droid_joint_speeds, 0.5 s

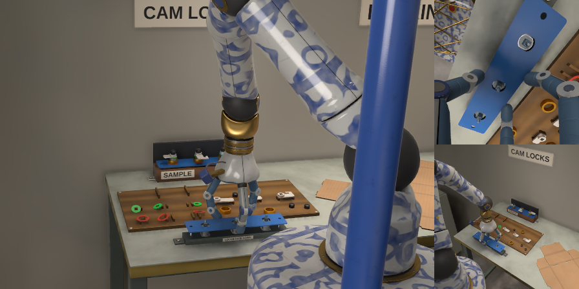R joints -42 40 -50 127 54 38 -28, 424 -2 31, 1 0 -100, 94 -34 0, 59, tips 0 -42 147, 30 18 146, -30 18 146. Torso joints 531. Base. Camera -553 733 621, 77 -54 -33, -56 -83 3

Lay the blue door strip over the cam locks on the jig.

[0.06, 0.04, 0.08, 0.00, 0.07, -0.05, -0.06, 0.70, 0.000, 0.000, 0.000, 0.000, 0.000, 0.000, 0.000, 0.000, 0.000, 0.000, 0.000, 0.000, 0.000]
